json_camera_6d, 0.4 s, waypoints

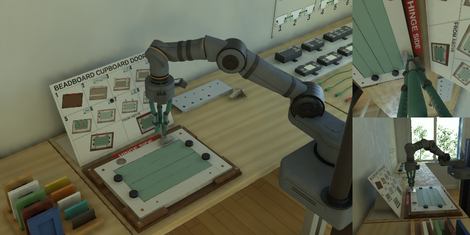R -56 34 1738, 0 81 59, -93 -22 31, 18. Base. Camera 1906, 0 -82 -58
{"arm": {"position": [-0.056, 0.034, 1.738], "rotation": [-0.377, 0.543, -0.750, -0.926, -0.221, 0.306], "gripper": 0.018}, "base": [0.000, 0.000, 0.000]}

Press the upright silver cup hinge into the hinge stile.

{"arm": {"position": [-0.056, 0.039, 1.743], "rotation": [-0.377, 0.543, -0.750, -0.926, -0.222, 0.305], "gripper": 0.010}, "base": [0.000, 0.000, 0.000]}
